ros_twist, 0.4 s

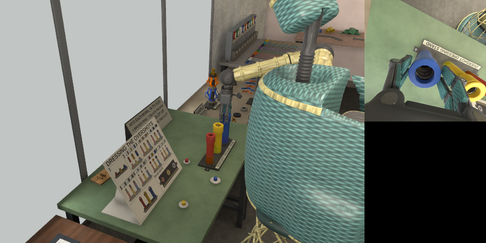R 580 -498 178, 0 0 -100, -33 94 0, 70. Base. Camera -237 1031 1064, 52 -71 -47, -81 -59 0

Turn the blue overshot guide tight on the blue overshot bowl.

twist: {linear: {x: 0.000, y: -0.001, z: -0.001}, angular: {x: -0.02, y: -0.01, z: 0.02}}
gripper: {position: 0.053}
cmd_vel: {linear: {x: 0.000, y: 0.000}, angular: {z: 0.000}}
